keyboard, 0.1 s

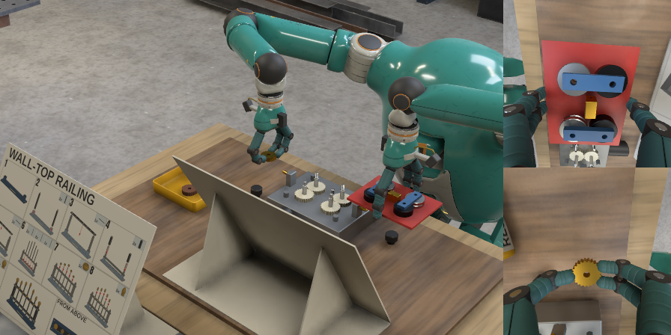R 56 1023 1714, 1 100 -1, 66 0 75, 27, tips 0 -24 129, 12 21 130, -12 19 131. L 307 944 1427, 1 100 -1, -65 -1 -76, 111, tips 0 65 146, 12 -63 147, -12 -63 147. Base. Camera 1082, 1 52 85, 100 -1 0

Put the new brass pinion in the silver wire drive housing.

R> d3 r21 s3 x15 thumb 0 1 -1 index 0 -1 -1 middle 0 -1 -1 L> x15
